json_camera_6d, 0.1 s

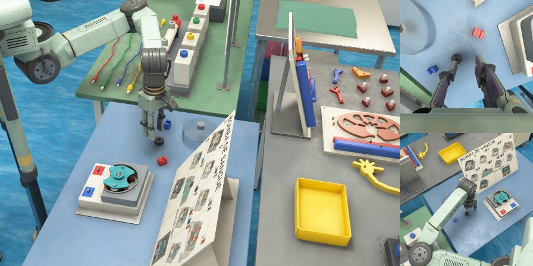R -140 -13 1351, -6 76 65, -64 47 -61, 38. Base. Camera 975, 6 -75 -66
{"arm": {"position": [-0.140, -0.013, 1.351], "rotation": [0.767, 0.451, -0.456, -0.638, 0.471, -0.609], "gripper": 0.038}, "base": [0.000, 0.000, 0.000]}

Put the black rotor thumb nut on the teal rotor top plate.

{"arm": {"position": [-0.130, -0.013, 1.387], "rotation": [0.821, 0.410, -0.397, -0.568, 0.518, -0.639], "gripper": 0.038}, "base": [0.000, 0.000, 0.000]}
